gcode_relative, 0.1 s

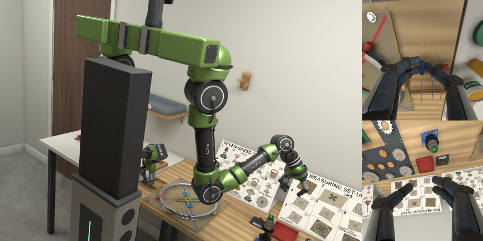R 455 -516 324, 37 -4 -93, 10 99 0, 38, tips 0 -28 145, 12 27 147, -12 27 147. L 391 219 36, 4 -1 -100, 13 99 0, 6, tips 0 11 145, 12 -12 146, -12 -11 147. Base. Camera -752 -694 914, 79 52 -31, 59 -80 16

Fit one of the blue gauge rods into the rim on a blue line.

T1 G91 G1 X0.0 Y0.0 Z0.0 A0.0 B0.0 C0.0 S38.6
T2 G91 G1 X0.1 Y0.1 Z3.7 A0.0 B0.0 C0.0 S0.0
